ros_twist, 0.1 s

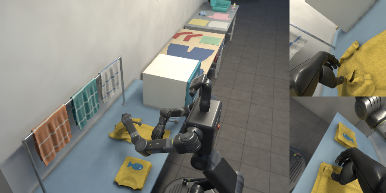R 302 -13 69, 0 1 -100, 17 99 1, 30, tips 15 24 124, 21 69 125, 4 69 125, -13 69 122, -27 72 110. L 626 -92 73, 35 -15 -92, -27 93 -26, 31, tips 15 -24 125, 21 -69 125, 4 -70 125, -13 -70 122, -27 -71 110. Base. Camera -167 1252 1439, 34 -74 -58, -91 -41 -2

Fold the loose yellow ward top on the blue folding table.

right_twist: {linear: {x: 0.023, y: 0.002, z: 0.063}, angular: {x: -0.07, y: 0.04, z: -0.29}}
right_gripper: {position: 0.030}
right_thumb: {thumb_x: 0.000, thumb_y: 0.000, thumb_z: 0.000}
right_index: {index_x: 0.000, index_y: 0.000, index_z: 0.000}
right_middle: {middle_x: 0.000, middle_y: 0.000, middle_z: 0.000}
right_ring: {ring_x: 0.000, ring_y: 0.000, ring_z: 0.000}
right_little: {little_x: 0.000, little_y: 0.000, little_z: 0.000}
left_twist: {linear: {x: -0.016, y: 0.058, z: 0.087}, angular: {x: -0.10, y: 0.28, z: 0.18}}
left_gripper: {position: 0.031}
left_thumb: {thumb_x: 0.000, thumb_y: 0.000, thumb_z: 0.000}
left_index: {index_x: 0.000, index_y: 0.000, index_z: 0.000}
left_middle: {middle_x: 0.000, middle_y: 0.000, middle_z: 0.000}
left_ring: {ring_x: 0.000, ring_y: 0.000, ring_z: 0.000}
left_little: {little_x: 0.000, little_y: 0.000, little_z: 0.000}
cmd_vel: {linear: {x: 0.000, y: 0.000}, angular: {z: 0.00}}
